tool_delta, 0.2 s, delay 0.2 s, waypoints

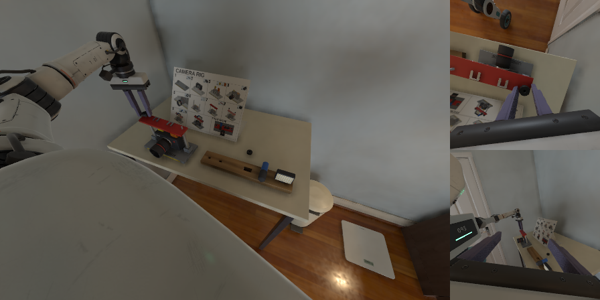R 354 167 106, -77 7 63, 61 34 71, 128. L -359 389 574, 0 100 0, -100 0 2, 35. Base. Head 38 48. Camera 1362, 0 74 67, 100 0 0

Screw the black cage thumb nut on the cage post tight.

R500501500499500500500 L500500504497499441500 B500500500
